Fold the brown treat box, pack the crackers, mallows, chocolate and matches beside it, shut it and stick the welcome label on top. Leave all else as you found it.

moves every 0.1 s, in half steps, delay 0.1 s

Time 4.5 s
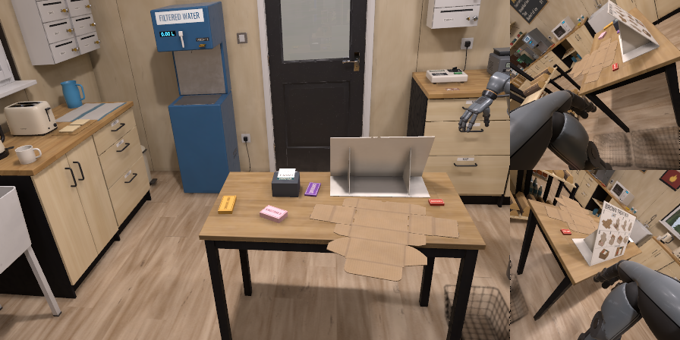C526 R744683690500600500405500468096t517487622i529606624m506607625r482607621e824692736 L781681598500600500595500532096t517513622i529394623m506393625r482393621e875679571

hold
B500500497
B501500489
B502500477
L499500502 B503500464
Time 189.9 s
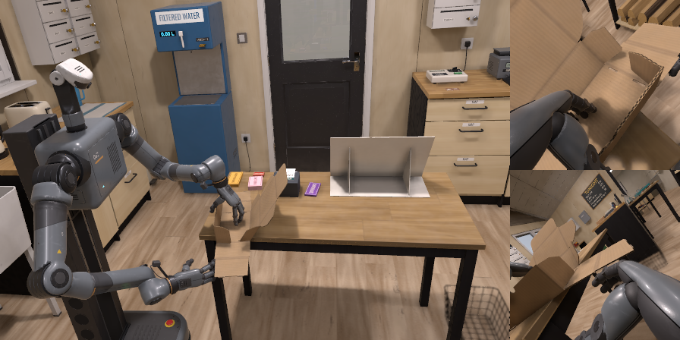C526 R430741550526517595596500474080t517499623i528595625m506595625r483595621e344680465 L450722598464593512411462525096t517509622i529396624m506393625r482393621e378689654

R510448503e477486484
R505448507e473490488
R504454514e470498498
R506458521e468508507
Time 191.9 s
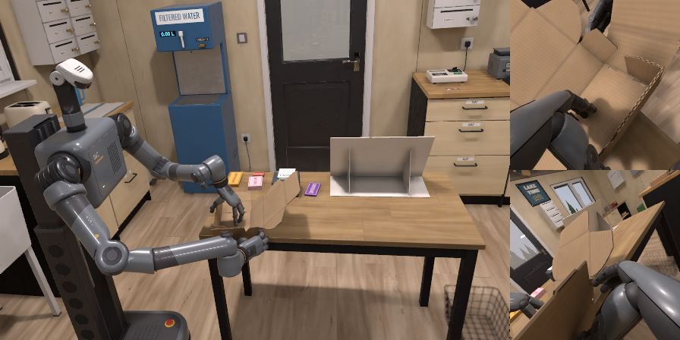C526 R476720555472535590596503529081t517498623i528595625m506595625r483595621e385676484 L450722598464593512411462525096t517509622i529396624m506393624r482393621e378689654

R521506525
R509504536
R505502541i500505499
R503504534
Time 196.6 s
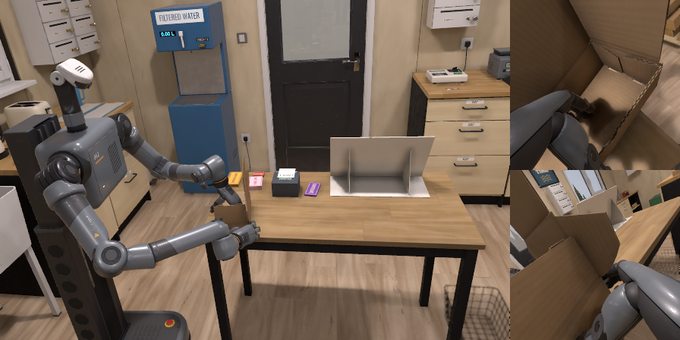C526 R466718566466543584593505535081t515499624i528598624m506596624r483592621e382676479 L451722598464593512411462525096t517510622i529396624m506393625r482393621e378689654

Rt501498500 L489538504
Lt500499500
L489536504
Rt502501501i500496501
Rt502502501
Rt502503501i500495501
Rt502506501i499494501m500497501r500498500
Rt502509501i499492501m500496501
Rt502510501i499491501
Rm500496500r500497501
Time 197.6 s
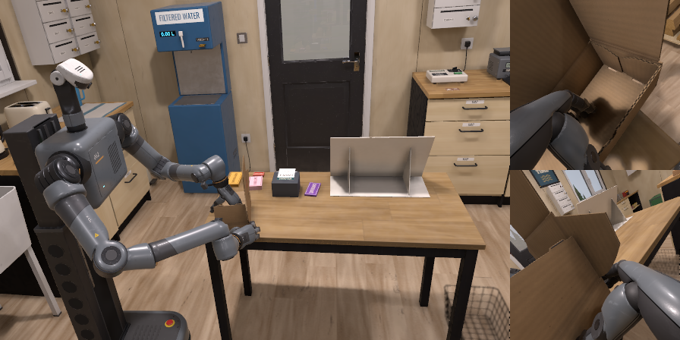C526 R466718566466543584593505535081t515499624i528597625m506596625r483592621e382676479 L450722598464592512411462524096t517509622i529396624m506392624r482393621e378689654

hold
Rt502508501i499492501
Rt502507501r500499500e484522513
Ri499493501m500497500e470542533
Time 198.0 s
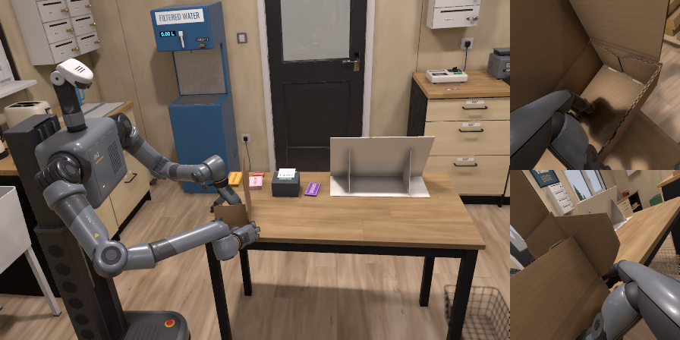C526 R466718566466543584593505536080t515500624i528597624m506595624r483592621e382676479 L450722598464592512411462524096t517509622i529396624m506393624r482393621e378689654

Rt502506501e464550546
R492510509e465548554 Lm499491500
Re468546560
R494510508e471542567
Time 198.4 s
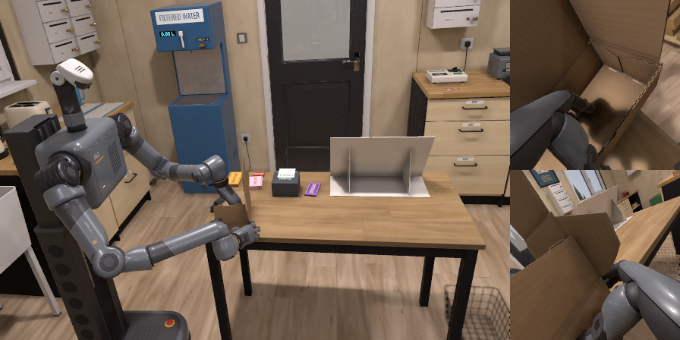C526 R466718567466543584593504535081t515500624i528597624m506596624r483592621e376685488 L450722598464592512411462524096t517509622i529396624m506393624r482393621e378689654

Re474536572
R494512508e478528576
Re484518560
R494512508
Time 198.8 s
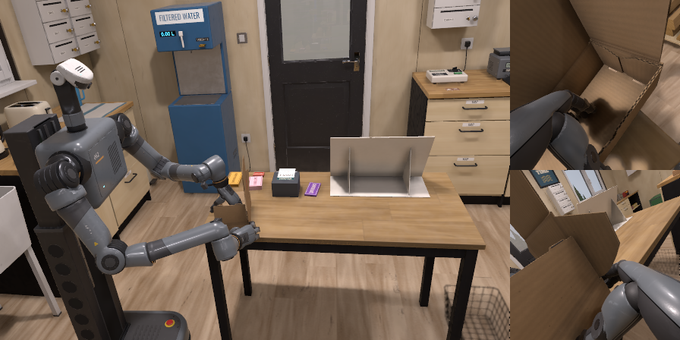C526 R466718567466543584593504535081t516500624i528597624m506596624r483592621e372692503 L450722598464592512411462524096t517509622i529396624m506393624r482393621e378689654

hold
hold
hold
Lm499490500
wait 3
R494512510
R494512516
R493512518
R493512518
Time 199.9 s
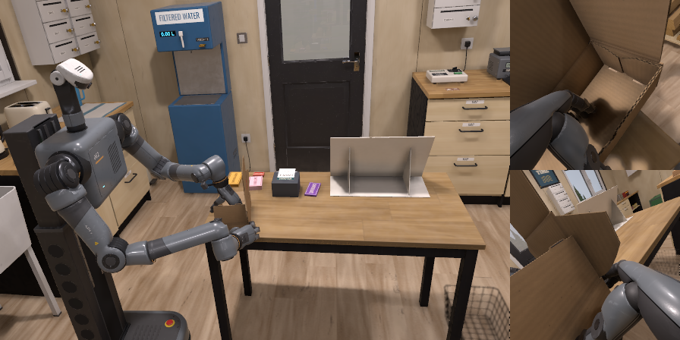C526 R466718567467543584593504535081t516499624i528597624m506596624r483592621e371693506 L450722598464592512411462524096t517509622i529396624m506393625r482393621e378689654

R493512518 Lt501499500m499489499
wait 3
R495512519 L489536504
R495512522
R493512520
Ri500494501
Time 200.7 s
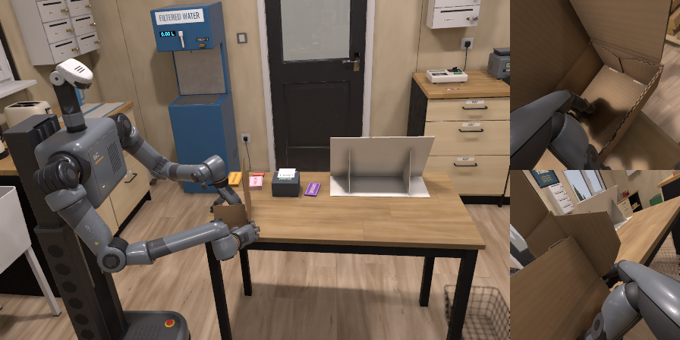C526 R466718567466543584593504535081t515498624i528596624m506595624r483592621e371693507 L450722598464592512411462524096t518509622i529396624m506393625r482393621e378689654

Rt502507501 Lm499488498
R493512520
Ri500495501
Lt500499500
Rt502507501m500499500r500499500
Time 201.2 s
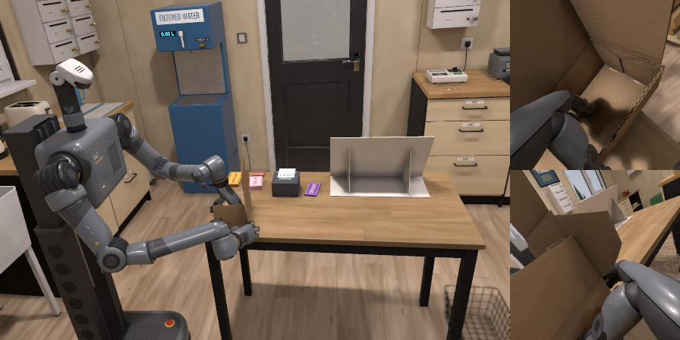C526 R466718568466543584593504536082t515497624i528596625m506595624r483592621e372693507 L450722599463592512411461524096t518509622i529396624m506393624r482393621e378689654

R496512517500504503500t502506501 Lm499487499
R497512513502516501500t502504501i500497501m500500501r500501500
R498512509500526500500t502501500i500499500m500502500r500504500
R499512504500530500500t502501500i500502500m500503500r499506500
R499514504503532500500t503502501
